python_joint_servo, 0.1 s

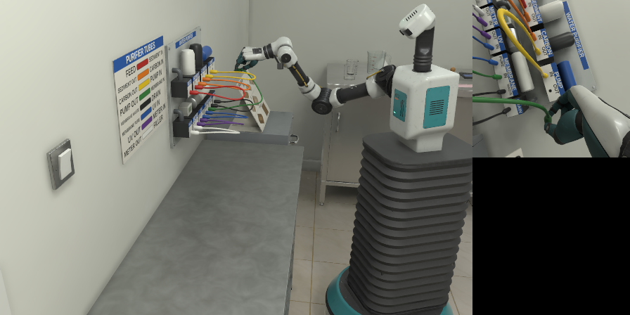R joints 48 45 102 25 -75 -16, 590 -522 1178, 47 -52 -72, 88 21 43, 1, tips 12 35 123, 16 58 125, 6 45 63, -10 43 56, -22 42 51. Torso joints 296. Base. Camera 1074 1535 1668, -21 -89 -40, -97 22 0
arm.servo_j([0.846, 0.790, 1.774, 0.431, -1.308, -0.287])
arm.gripper.move(0.001)
arm.move_thumb(0.012, 0.035, 0.123)
arm.move_index(0.016, 0.058, 0.125)
arm.move_middle(0.006, 0.045, 0.063)
arm.move_ring(-0.010, 0.043, 0.056)
arm.move_little(-0.022, 0.042, 0.051)
torso.move(0.296)
base.move(0.000, 0.000, 0.000)

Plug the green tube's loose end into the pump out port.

arm.servo_j([0.938, 0.897, 1.747, 0.724, -1.300, -0.525])
arm.gripper.move(0.000)
arm.move_thumb(0.020, 0.072, 0.104)
arm.move_index(0.023, 0.023, 0.104)
arm.move_middle(0.006, 0.044, 0.063)
arm.move_little(-0.021, 0.041, 0.052)
